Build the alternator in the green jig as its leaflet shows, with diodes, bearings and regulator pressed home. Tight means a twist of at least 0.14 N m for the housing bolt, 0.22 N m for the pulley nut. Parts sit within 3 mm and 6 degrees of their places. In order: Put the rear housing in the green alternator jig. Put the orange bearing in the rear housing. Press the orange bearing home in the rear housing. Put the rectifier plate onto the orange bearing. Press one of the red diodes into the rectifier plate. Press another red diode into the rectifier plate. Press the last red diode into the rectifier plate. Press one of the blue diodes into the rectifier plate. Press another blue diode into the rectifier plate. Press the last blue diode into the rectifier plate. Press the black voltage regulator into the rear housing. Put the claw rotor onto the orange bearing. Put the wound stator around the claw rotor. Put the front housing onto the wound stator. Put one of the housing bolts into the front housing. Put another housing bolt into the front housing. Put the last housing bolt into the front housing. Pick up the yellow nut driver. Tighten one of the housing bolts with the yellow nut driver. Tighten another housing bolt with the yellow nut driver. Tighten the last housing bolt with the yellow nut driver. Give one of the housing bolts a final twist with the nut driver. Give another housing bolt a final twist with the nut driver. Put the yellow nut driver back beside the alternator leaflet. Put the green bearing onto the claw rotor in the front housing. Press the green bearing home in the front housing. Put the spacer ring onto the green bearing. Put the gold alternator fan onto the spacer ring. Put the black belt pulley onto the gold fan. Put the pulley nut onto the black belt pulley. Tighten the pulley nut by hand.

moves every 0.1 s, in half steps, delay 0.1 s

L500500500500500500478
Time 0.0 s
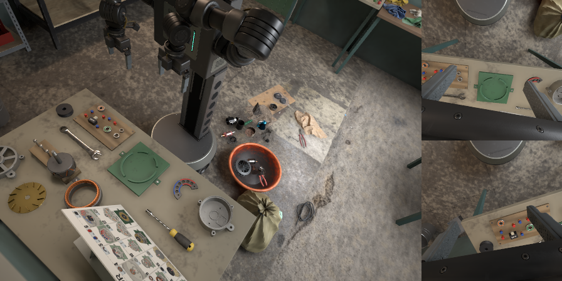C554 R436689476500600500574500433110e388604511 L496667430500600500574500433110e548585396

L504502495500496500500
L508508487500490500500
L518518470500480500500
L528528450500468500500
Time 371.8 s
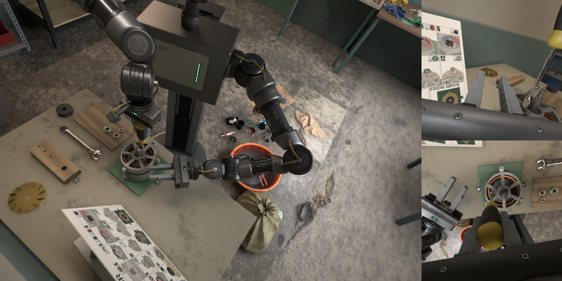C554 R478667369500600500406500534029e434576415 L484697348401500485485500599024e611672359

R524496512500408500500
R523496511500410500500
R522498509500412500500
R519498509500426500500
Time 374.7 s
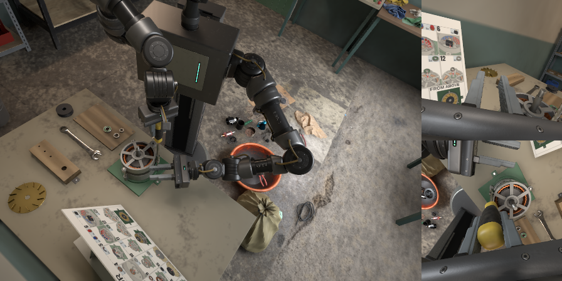C554 R488673375499600500416500446029e444574417 L484697348401500485485500599024e611672359

R500506500
R500506500
R501506502
hold
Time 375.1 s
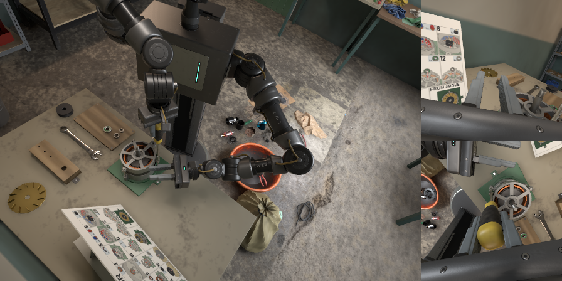C554 R488675375499600501416500446029e445575416 L484697348401500485485500599024e611672359

R500502500
hold
R500500500
hold
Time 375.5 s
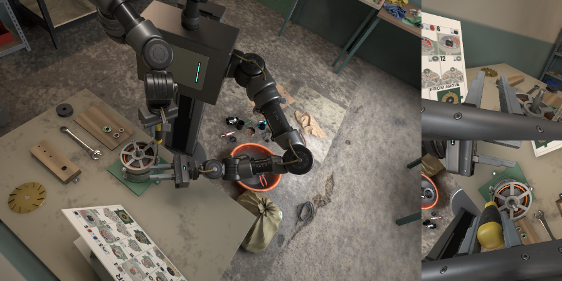C554 R488675375499600501416500446029e445575416 L484697348401500485485500599024e611672359

R500500500500516500500
R498500501500546500500
R498500501499566498500
R498500501500574500500
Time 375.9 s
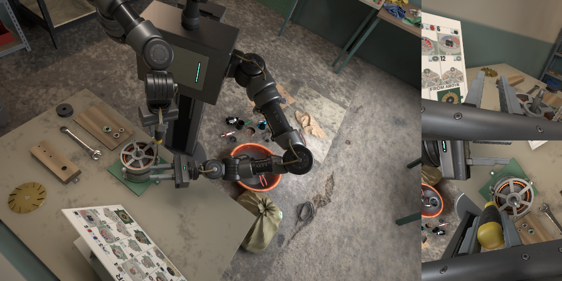C554 R488675375500600501403500477029e443576414 L484697348401500485485500599024e611672359

R500500500500576500500e493508490
R500500500500574500500
R500500500500574500500
R500500500500576500500
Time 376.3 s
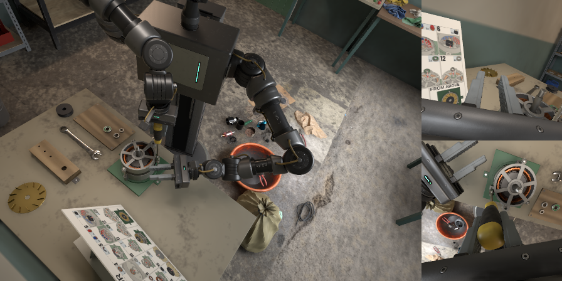C554 R488675375500600501405500530029e440578412 L484696348401500485485500599024e611672359

R500500500500576500500
R500500500500576500500e493510490
R498500501500574500500
R498500501500574500500
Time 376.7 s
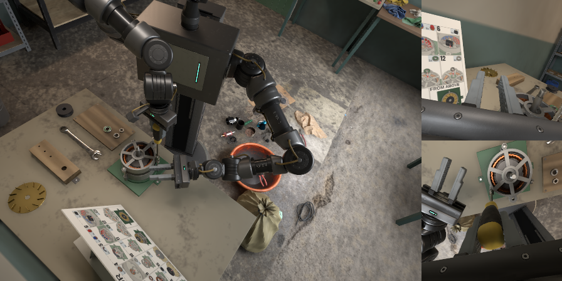C554 R488675375501600500429500570029e438580409 L484697348401500485485500599024e611672359

R498500501500558500500
R499500498501530502500
hold
hold
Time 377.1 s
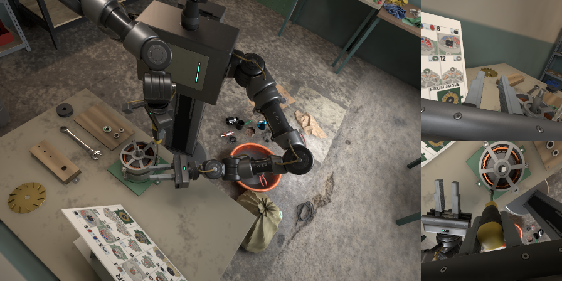C554 R488675375501600501450500587029e436582408 L484697348401500485485500599024e611672359

hold
R498500501500524500500
R498500501500548500500e498504497
R498500501500566500500
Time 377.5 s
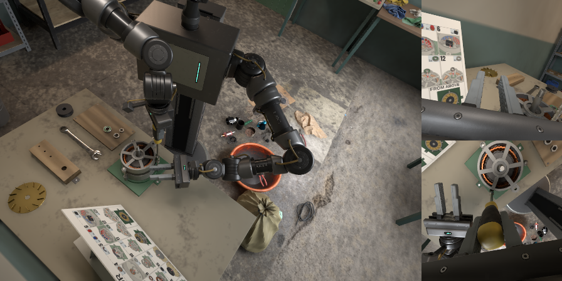C554 R488675375501600500465500594029e436582408 L484697348401500485485500599024e611672359

R498500501501574502500
R498500501501578502500
R498500501501576502500e498510491
R498500501501550502500
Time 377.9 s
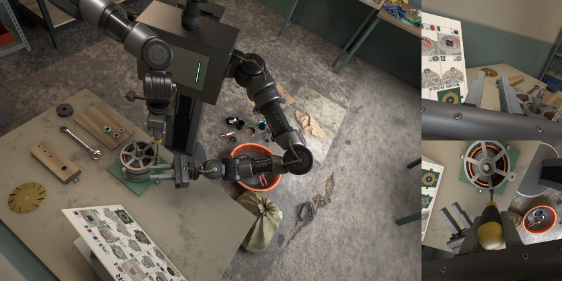C554 R488675375501600499517500598029e434585406 L484697348401500485485500599024e611672359

hold
R498500501
hold
hold
R498500501501524502500
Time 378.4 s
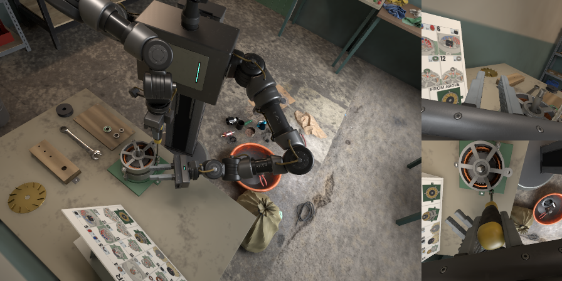C554 R488675375501600499526500597029e434585405 L484697348401500485485500599024e611672359

R498500501501548502500
R498500501501566502500
R498500501501574502500e497508492
R497500502500578500500
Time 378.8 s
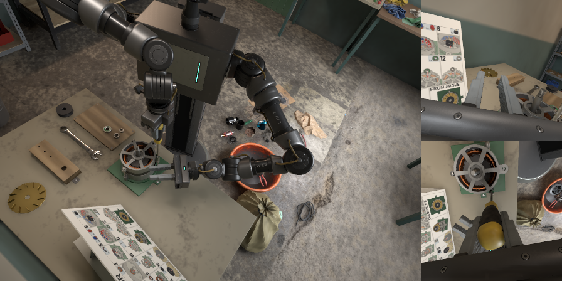C554 R488675375501600499564500577029e433587404 L484697348401500485485500599024e611672359

R497500502500574500500
R498500501503548500500
R498500501503520500500
hold
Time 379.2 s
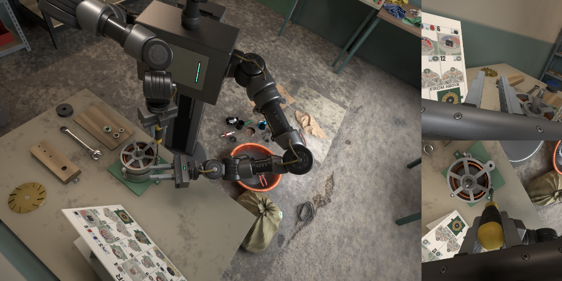C554 R488675375501600499587500550029e432589402 L484697348401500485485500599024e611672359

R500500503
hold
R498500501501496502500
R498500501501492502500
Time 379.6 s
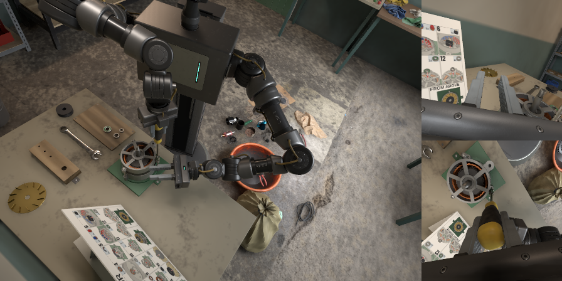C554 R488675375501600499586500551029e432589402 L484697348401500485485500599024e611672359

R498500501501492502500
hold
hold
R500494503501496502500
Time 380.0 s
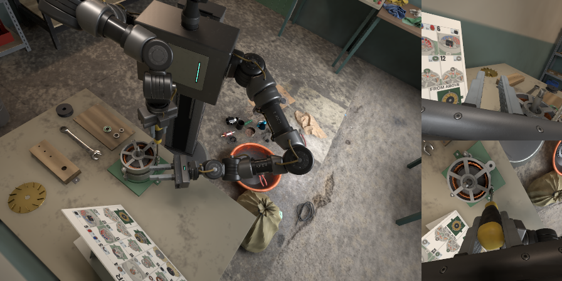C554 R488675375501600499584500554029e432589402 L484697348401500485485500599024e611672359

R500488503501494502500
R500486503501494502500
R500488500500490500500e505488511
R500492500500450500500e505484514
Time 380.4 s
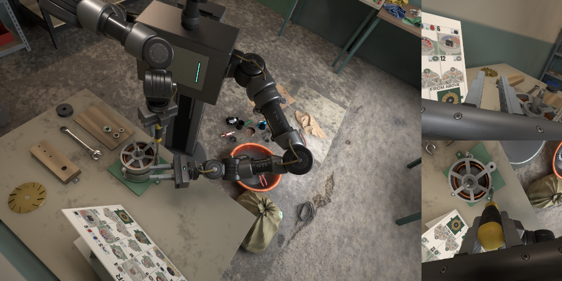C554 R488673375500600499582500557029e433587404 L484697348401500485485500599024e611672359

R500496500500406500500e508482514
R500500500500382500500
R500500500500376500500e510480517
R500498500500376500500
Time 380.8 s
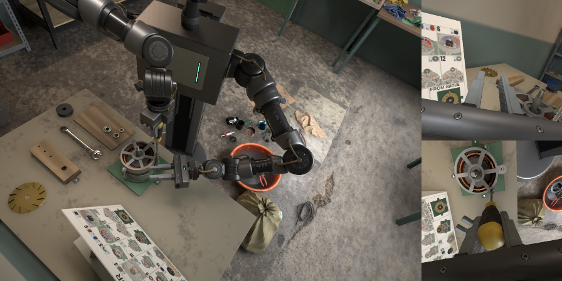C554 R488673375501600500530500595029e435584407 L484697348401500485485500599024e611672359

R501498502500378500500
R501498502500376500500e516480518
R498500501500376500500
R498498501500376500500e518478521
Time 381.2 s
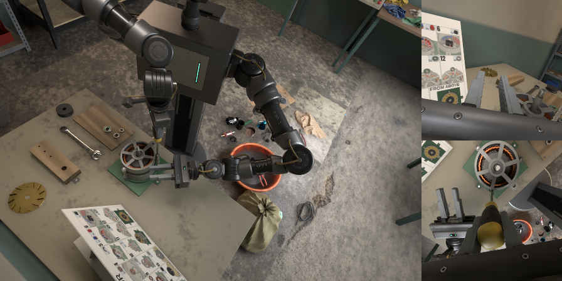C554 R488673375500600501445499584029e438580410 L484697348401500485485500599024e611672359

R498498501500378500500
R500498500500376500500
R500500500499376498500e520482520
R500500500499376498500
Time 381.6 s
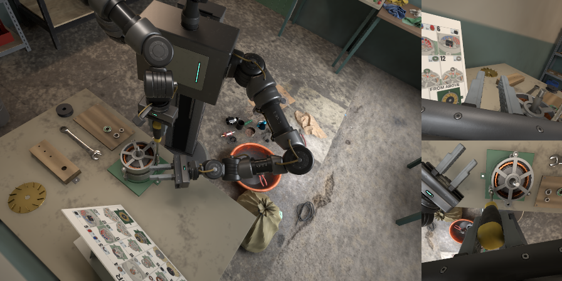C554 R488673375500600501401499511029e442576414 L484697348401500485485500599024e611672359

R498498501500376500500
R498498501500378500500
R500498500500376500500
R500498500500378500500e510492510
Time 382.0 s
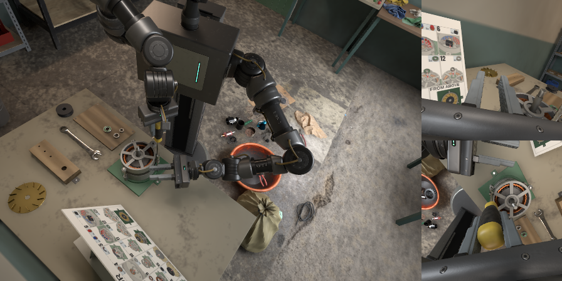C554 R488673375499600500437500422029e446573418 L484697348401500485485500599024e611672359

R500500500500376500500e500500500
R500500500500376500500
R498500501500376500500e497502500
R498498501500376500500
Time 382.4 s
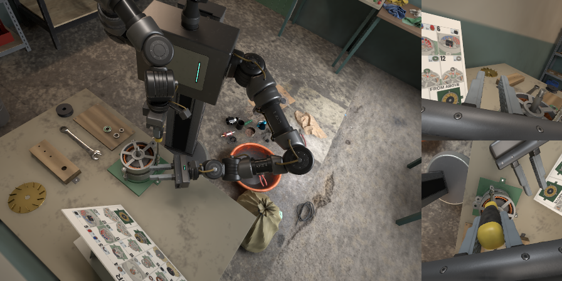C554 R488673375499600500520500402029e446573418 L484697348401500485485500599024e611672359

R500498500500378500500e496502498
R500498500500376500500
R500500500500384500500
R500502500500424500500
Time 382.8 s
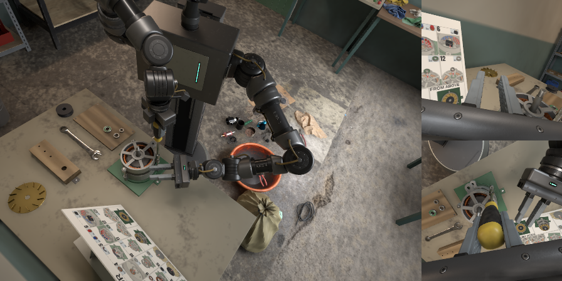C554 R488673375500600499582500443029e447572419 L484697348401500485485500599024e611672359

R500502500
R500504500500494500500
R500506500
R500508500
